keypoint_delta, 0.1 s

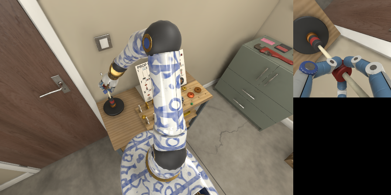R -257 612 513, -53 84 13, -63 -49 60, 23, tips 0 -9 146, 8 7 147, -34 19 148. Base. Head -29 54. Camera 867, 0 81 58, 100 0 0

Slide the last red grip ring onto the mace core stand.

R500548501491493509509508491t500503499i495501498m512494497 B500500500 E500500
